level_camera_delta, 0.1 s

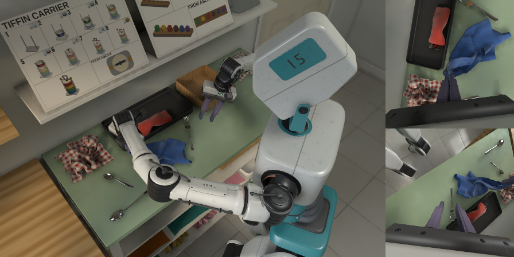R 61 998 975, -31 95 -3, -95 -31 1, 37. L -252 1060 863, -10 94 32, 84 25 -48, 2. Base. Camera 1942, 0 74 67, 100 0 0

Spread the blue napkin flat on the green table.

R496501492500500500500 L484514500498513505501 B500500500
